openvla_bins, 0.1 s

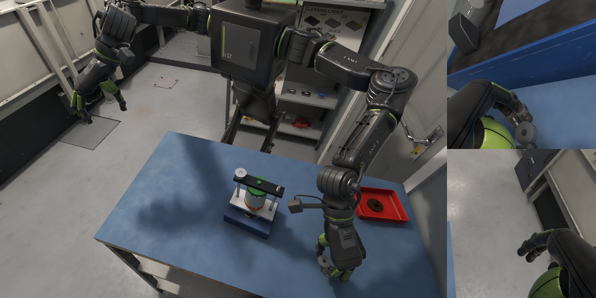R -320 -100 581, -2 67 75, -85 38 -37, 75, tips 15 2 125, 24 92 126, 6 91 126, -10 40 66, -22 39 59. L 251 280 532, -1 68 74, -24 -72 65, 23, tips 15 -25 125, 24 -63 126, 6 -64 126, -10 -41 59, -21 -40 54. Base. Camera 639, 2 -67 -74

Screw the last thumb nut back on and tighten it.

128 128 128 128 128 128 199 128 128 128 128 128 128 128 128 128 128 128 128 128 128 128 121 112 123 128 114 113 21 128 127 128 128 129 127 128 128 128 127 127 127 128 127 127 128 128 128
